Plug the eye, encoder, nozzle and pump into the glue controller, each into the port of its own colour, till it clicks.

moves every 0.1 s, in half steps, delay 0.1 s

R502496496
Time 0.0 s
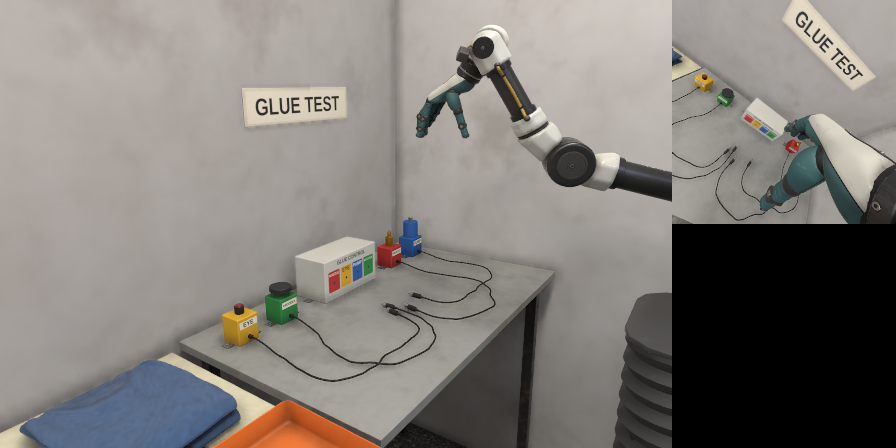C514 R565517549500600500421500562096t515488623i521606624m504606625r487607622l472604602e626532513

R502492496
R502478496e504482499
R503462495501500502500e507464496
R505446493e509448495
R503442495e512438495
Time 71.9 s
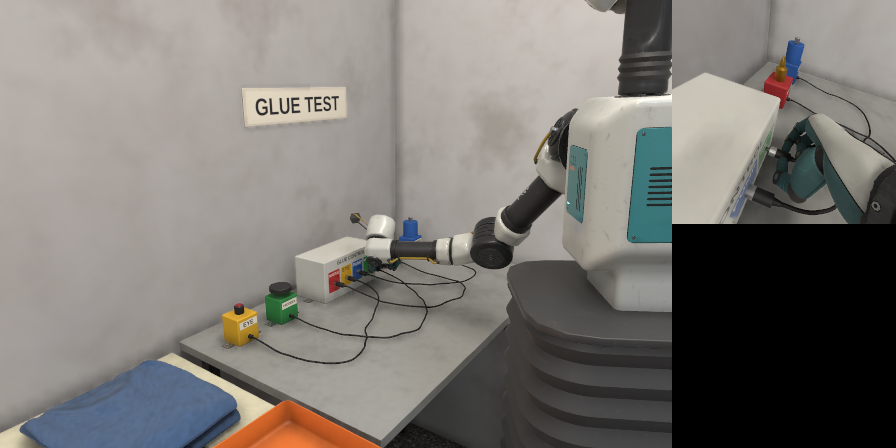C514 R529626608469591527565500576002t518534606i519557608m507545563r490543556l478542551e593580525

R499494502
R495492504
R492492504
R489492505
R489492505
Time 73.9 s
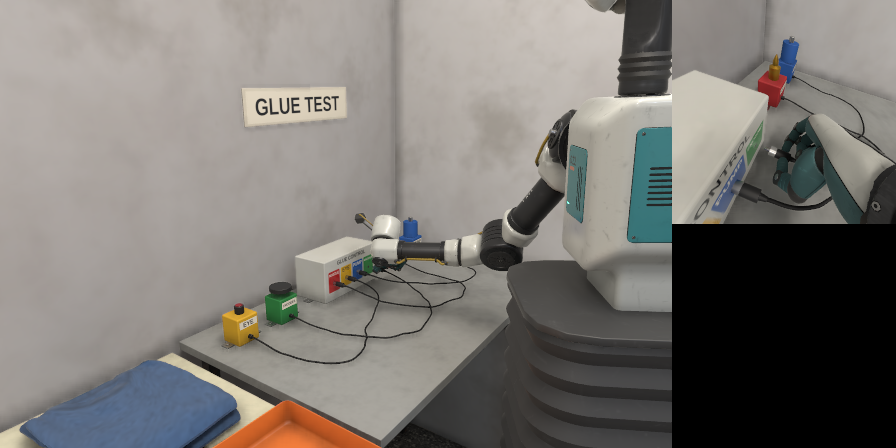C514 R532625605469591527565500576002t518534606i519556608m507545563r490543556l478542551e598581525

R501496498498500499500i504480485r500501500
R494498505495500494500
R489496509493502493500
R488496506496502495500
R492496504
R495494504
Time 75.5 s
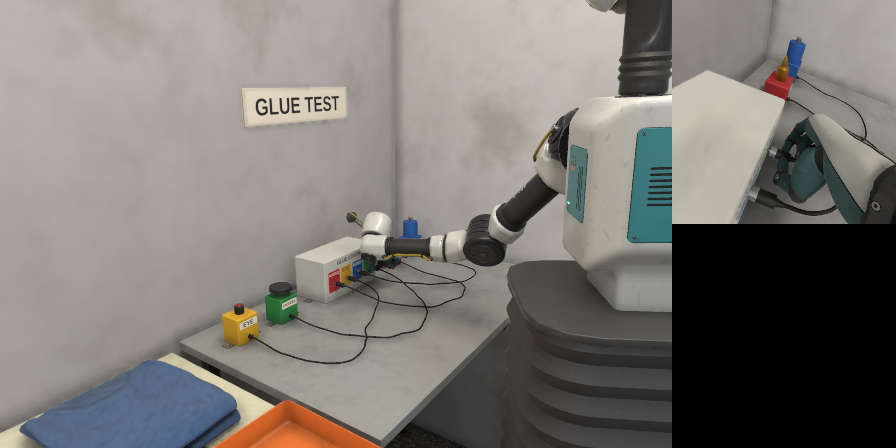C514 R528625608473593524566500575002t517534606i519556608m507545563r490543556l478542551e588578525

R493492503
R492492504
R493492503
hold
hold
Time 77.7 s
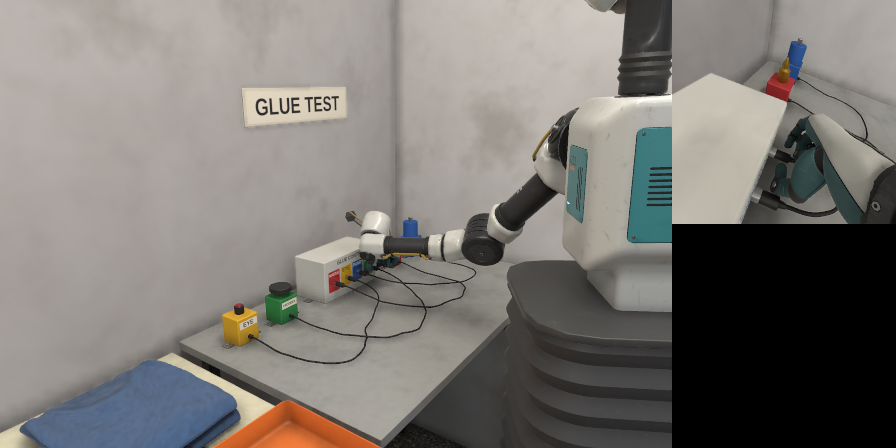C514 R527625609473593524566500575013t517527606i517567608m507543571r490541562l478540556e588577525

R510456490r500500502
R515438486r500500502l501500501
R525430479m500500501l501500501
R539432469
R548444463
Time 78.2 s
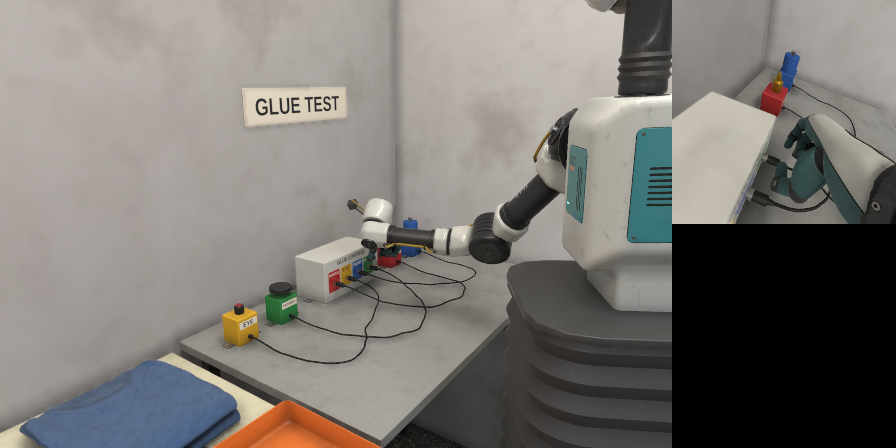C514 R530612605473593524566500575012t517528606i517566608m507543574r490540565l479539559e598578529

R547458462
R539470469
R528478478
R518486486
hold
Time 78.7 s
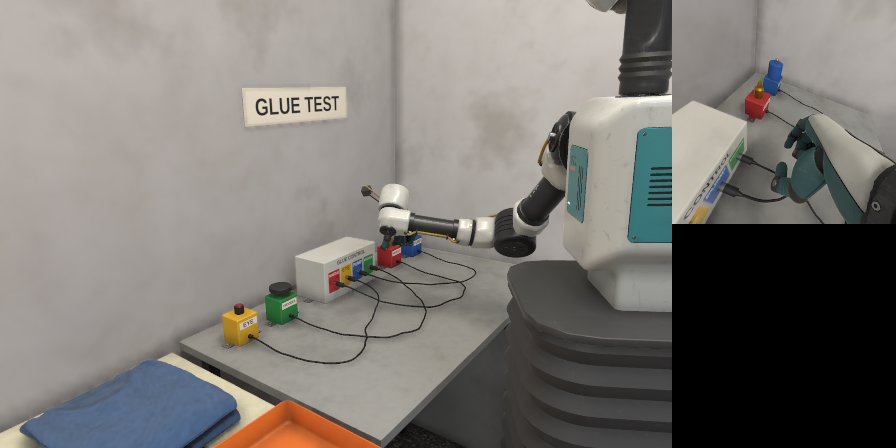C514 R539604598473593524566500575012t517528606i517566608m507543574r490540565l479539559e610576534

hold
hold
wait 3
R507498497
hold
hold
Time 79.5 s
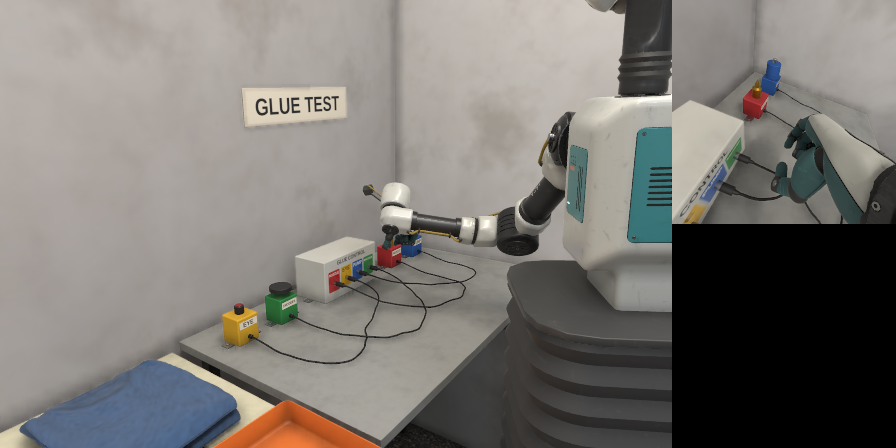C514 R540604598473593524566500575012t517528606i517566608m507543574r490540565l479539559e611576534

R504496498
hold
hold
hold
hold
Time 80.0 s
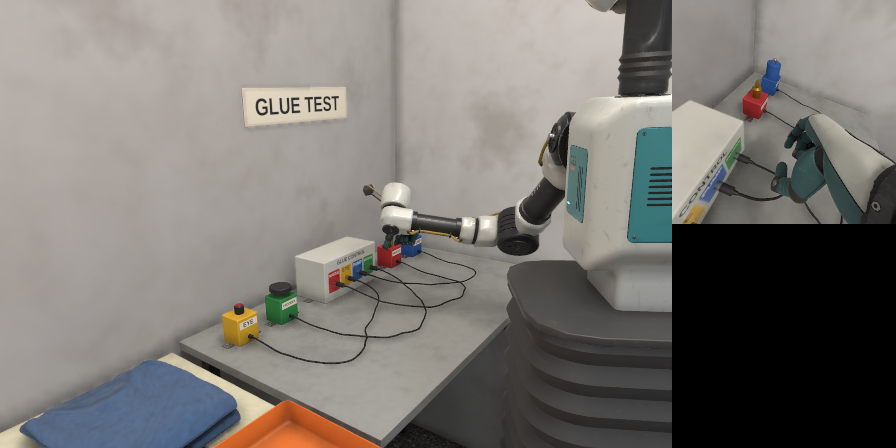C514 R540604598473593524566500575012t517528606i517566608m507543574r490540565l479539559e611576534

hold
hold
hold
hold
hold
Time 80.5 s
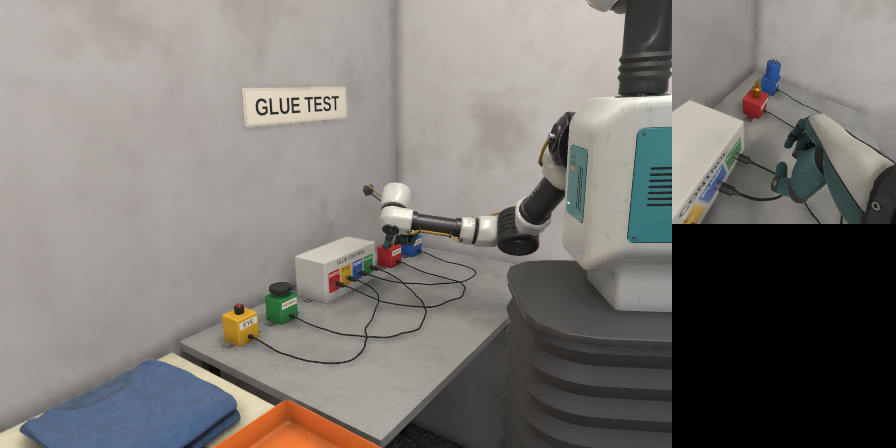C514 R540604598473593524566500575012t517528606i517566608m507543574r490540565l479539559e611576534

done
